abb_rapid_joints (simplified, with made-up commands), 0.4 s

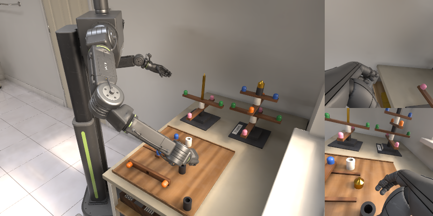R joints 10 67 -39 66 134 -51 -63, 392 -434 82, -19 41 -89, 90 43 0, 51, tips 12 8 104, 20 70 105, 5 71 106, -9 34 55, -18 33 50. L joints -40 14 13 134 21 -36 76, 370 258 201, 61 -61 -51, -63 -76 15, 81, tips 13 10 103, 18 -89 104, 3 -90 105, -11 -90 102, -24 -88 86. Torso joints 877. Base. Camera 257 -1151 742, 5 87 -49, 100 -6 -1
T_ROB_R: MoveAbsJ [9.6,66.6,-39.2,65.5,134.4,-51.0,-62.6], v10, fine, tool0;
T_ROB_R: g_MoveTo 50.5;
T_ROB_R: Set_thumb [12.2,7.6,104.4];
T_ROB_R: Set_index [19.7,70.4,105.3];
T_ROB_R: Set_middle [5.3,70.9,105.7];
T_ROB_R: Set_ring [-8.6,34.1,55.2];
T_ROB_R: Set_little [-18.4,32.9,49.6];
T_ROB_L: MoveAbsJ [-39.9,14.4,12.8,134.3,20.8,-35.7,76.2], v10, fine, tool0;
T_ROB_L: g_MoveTo 80.6;
T_ROB_L: Set_thumb [12.7,10.3,103.3];
T_ROB_L: Set_index [17.7,-89.1,104.2];
T_ROB_L: Set_middle [3.3,-89.5,105.2];
T_ROB_L: Set_ring [-10.5,-90.1,102.1];
T_ROB_L: Set_little [-23.6,-87.9,85.7];
Set_torso [877.2];
Set_base [0.0,0.0,0.0];

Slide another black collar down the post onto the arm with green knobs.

T_ROB_R: MoveAbsJ [10.0,66.4,-39.5,64.6,134.3,-51.5,-62.8], v10, fine, tool0;
T_ROB_R: g_MoveTo 50.6;
T_ROB_R: Set_middle [5.3,71.1,105.8];
T_ROB_R: Set_little [-18.1,33.0,49.5];
